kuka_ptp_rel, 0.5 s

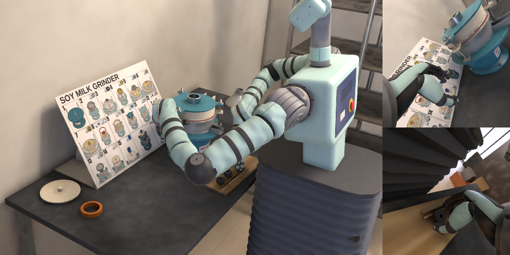R joints 69 38 -91 112 90 -46 -21, 291 5 38, 0 0 -100, -42 91 0, 44, tips 13 11 104, 20 67 105, 5 68 105. L joints 33 61 -21 111 90 -65 11, 514 228 195, 13 -12 -98, -69 70 -18, 44, tips 13 -11 105, 20 -67 105, 6 -68 105. Torso joints 216. Base. Camera -315 1410 978, 45 -76 -46, -85 -53 5

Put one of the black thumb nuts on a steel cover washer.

R: PTP_REL {A1 -0.75, A2 -0.49, A3 -0.24, A4 -1.05, A5 -0.34, A6 0.40, A7 -0.88}
R: GRIP(37.3)
R: SET_thumb({thumb_x 0.0, thumb_y 4.0, thumb_z 0.0})
R: SET_index({index_x 0.0, index_y -3.4, index_z -0.2})
R: SET_middle({middle_x 0.0, middle_y -4.2, middle_z 0.0})
L: GRIP(44.0)
